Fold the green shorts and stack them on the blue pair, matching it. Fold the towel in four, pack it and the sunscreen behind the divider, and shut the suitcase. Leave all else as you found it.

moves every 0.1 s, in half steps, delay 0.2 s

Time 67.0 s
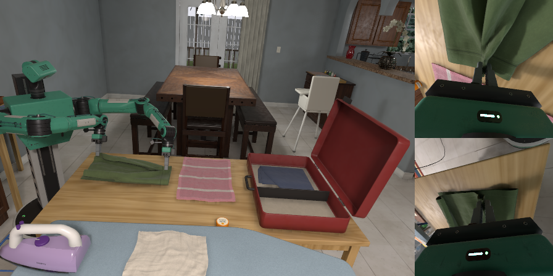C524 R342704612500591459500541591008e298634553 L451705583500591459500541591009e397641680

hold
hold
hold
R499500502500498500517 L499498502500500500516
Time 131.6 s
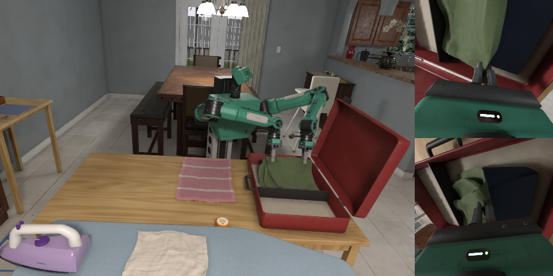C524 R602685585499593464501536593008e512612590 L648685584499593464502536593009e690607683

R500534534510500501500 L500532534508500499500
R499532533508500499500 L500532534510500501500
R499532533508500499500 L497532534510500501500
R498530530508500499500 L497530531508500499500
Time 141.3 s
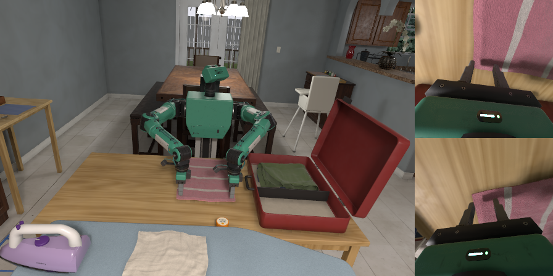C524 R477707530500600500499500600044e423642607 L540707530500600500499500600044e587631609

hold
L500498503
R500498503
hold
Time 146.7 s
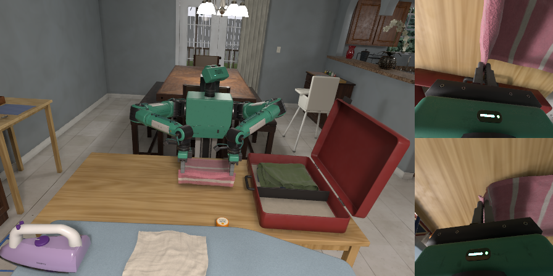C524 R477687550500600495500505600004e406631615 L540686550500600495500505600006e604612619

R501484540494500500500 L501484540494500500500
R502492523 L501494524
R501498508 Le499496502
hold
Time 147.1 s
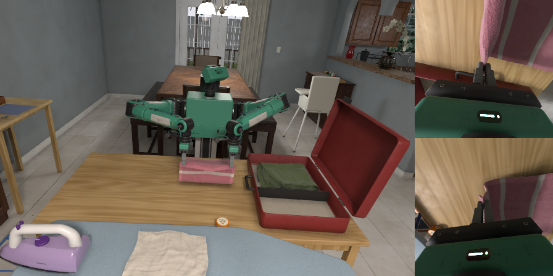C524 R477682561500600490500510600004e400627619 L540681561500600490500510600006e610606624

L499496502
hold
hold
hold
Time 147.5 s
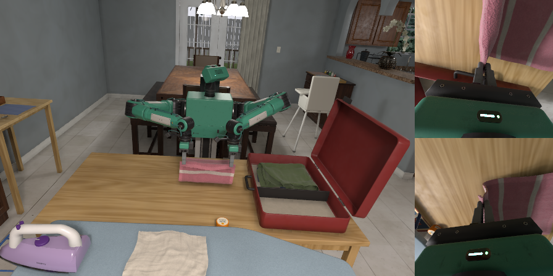C524 R477682561499600490500510600004e399627619 L540681561500600490500510600006e610605625

L502498501
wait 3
B496500500
B485500500
R499496504497500500500 B469500500
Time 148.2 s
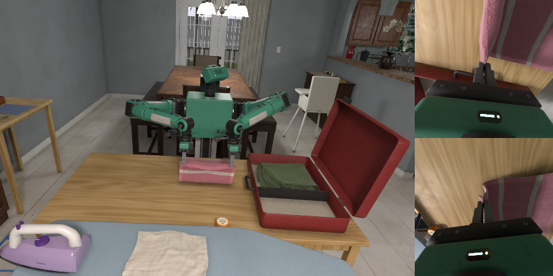C524 R477682561499600490500510600004e399627619 L540681562500600490500510600006e610605625

B455500500
B447500500
B444500500
B447500500
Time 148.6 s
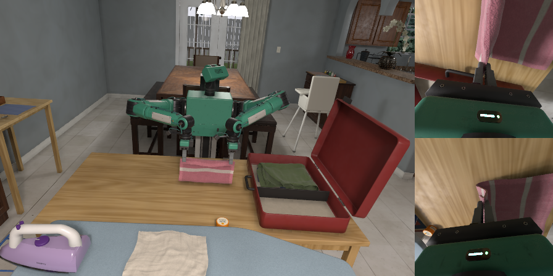C524 R477682572499599490499510599004e399627631 L540681573500600491500509600006e611605637

B455500500
B469500500
B485500500
hold
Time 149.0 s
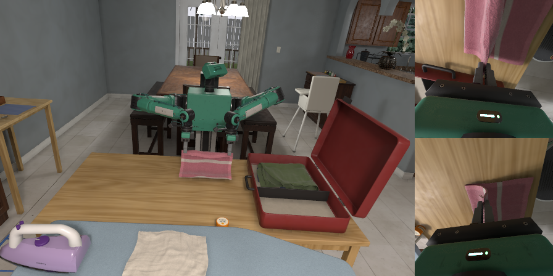C524 R477681595499599489500511599004e399627653 L540681596500600490500510600006e610605659

hold
hold
hold
hold
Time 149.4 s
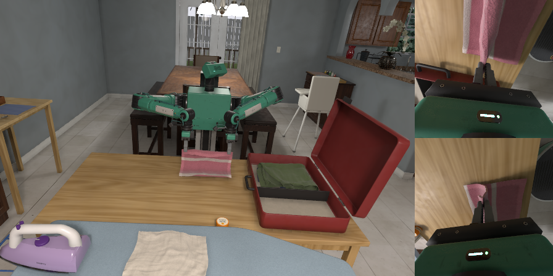C524 R477682598499599490500510599004e399627656 L540682598500600491500509600006e610606662

hold
hold
hold
hold
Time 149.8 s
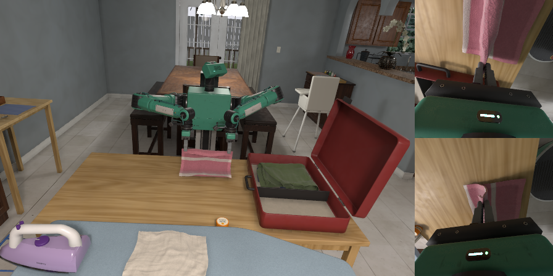C524 R477681599499599489500511599004e399627657 L540681599500600490500510600006e610605663

R501498511494500500500 L501500511494500500500
R502502520490500499500 L500502518490500499500
R504506529486500498500 L502506525486500501500
R503512534483500499500 L501510530483500501500
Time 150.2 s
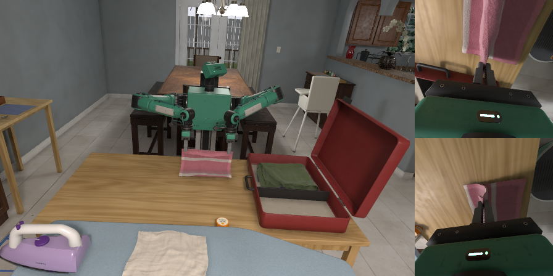C524 R477682599499599488499512599004e398627657 L540681599500599489500511599006e611605663

R504516535480500499500 L503516531482500500500
R504518535482500500500 L501518533482500500500
R503524537483500499500 L502524535483500501500
R503530537484500500500 L503526537484500500500e507490511
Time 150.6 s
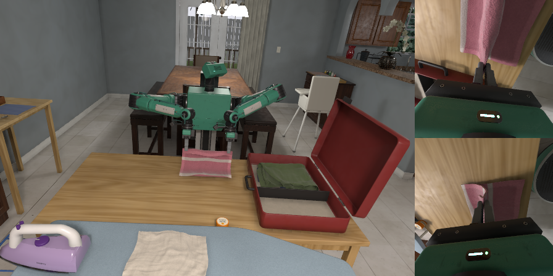C524 R478685606500597475500525597004e392628661 L540685606500597476500524597006e615602667

R503536537486500501500e489508507 L503534537484500500500e506500502
R503536534487500500500 L495538537487502500500e520538488
R502528525490500499500 L478536536494508500500e538608464
R501518514 L472524524497508500500e547664453
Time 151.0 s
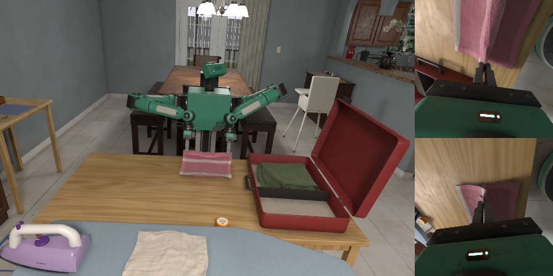C524 R478691613500594465500535594004e390629662 L541690612500594465500535594006e617601669

R502512507497500500500 L495510506496502502500e555692468
R501510508497500500500 L524500496493492502500e552680491
R501508508 L528502498494492500500e527612502
R499508510496500499500 L513506506496496499500e509546502
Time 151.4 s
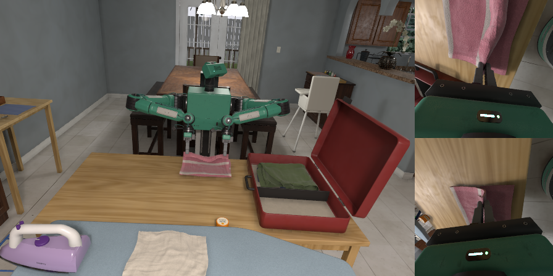C524 R478696616500592461500539592004e388631662 L538696616499592462502538592006e629639662

R498510509 L501510508496500499500e504522501
R498516509494500500500 L499516510496500499500
R500530513494500500500 L500530516494500500500e504536501
R501540517494500500500e501514496 L500538518494500500500e505560504
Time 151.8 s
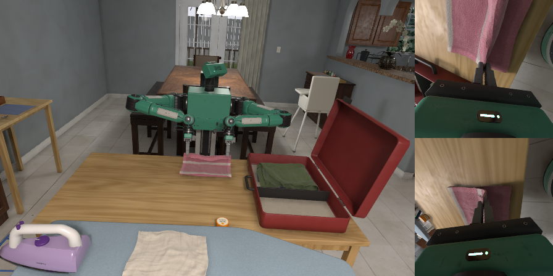C524 R478698618501591459500541591004e388632662 L541697617500591459500541591005e631646663

R500538516494500500500e502522494 L500538516494500500500e505568504
R502526510494500500500 L499526510494500500500e502550504
R499514504 Le500528503
L500502503
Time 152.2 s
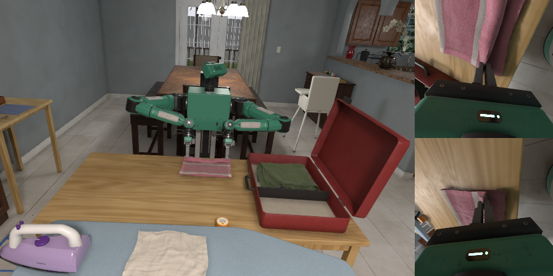C524 R478706621500590456500544590004e388635661 L541705620500590456500544590005e632656664

hold
hold
hold
hold
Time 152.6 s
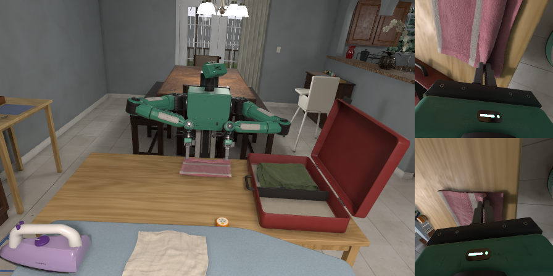C524 R478708621500589454500546589004e388637661 L541707620500589454500546589006e632659664

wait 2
R500496500500498500514 L499496502500498500513
R500494500500498500528 L500494503500498500527
R500494503502500501500 L499492504503500500500
R499492507504500501508 L499492507506502500511
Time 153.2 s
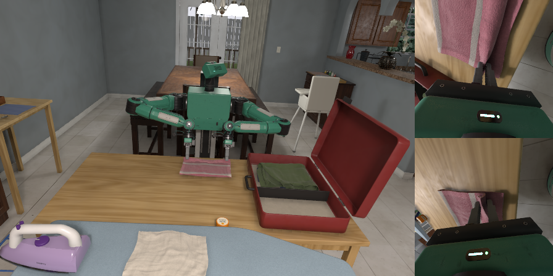C524 R478707621501589455499545589027e388637661 L541706620500589455499545589018e632659664

R500492516508500499500 L500494516508504499500
R499496526513500500500 L501496527511506499500
R499498536516500500500 L502496535514508499500
R499500541517500499500 L501498540517508499500
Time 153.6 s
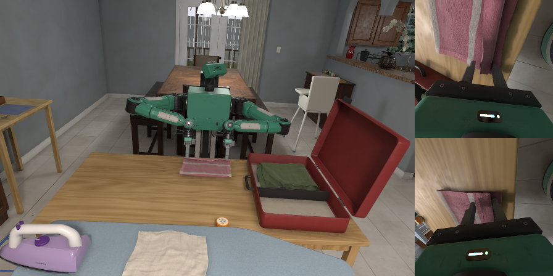C524 R478706623500591459499541591040e388636662 L541705623500591459501541591040e632658664

R500500544518500500500 L501500543518508500500
R500500544518500500500 L500500544518508500500
R502494544517500501500 L501496543517506499500e500494500
R501490540514500502500 L501490540515504497503e501488498
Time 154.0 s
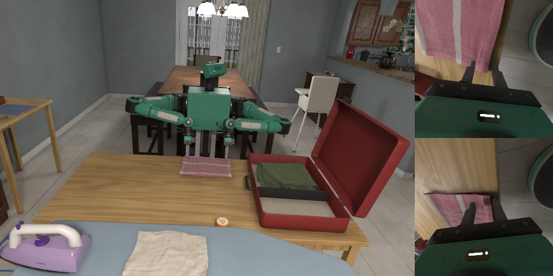C524 R478706631500596471499529596040e387636662 L541705631498596471507529595040e633658665

R501482527510504501500 L498478527513508497500
R500476513507510498503 L497468513510512498505
R500466506507514498500 L496456505510518498500
R500458506508518499500e507476501 L496446505510524498500
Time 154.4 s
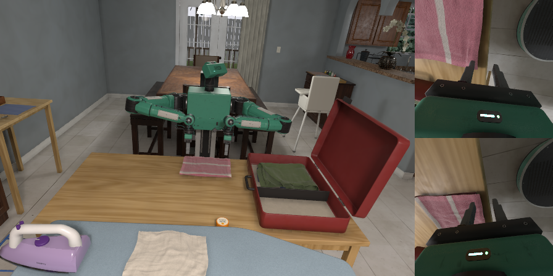C524 R478704638500598480501520598041e387635663 L541702638498598481512519597045e633656665

R502454504508522499500e510472501 L497450503510528498500
R502454504510526501503 L498458499508530496500
R503462503510528498500 L501466490507534495500
R504470501507530498500 L501470477507534495500
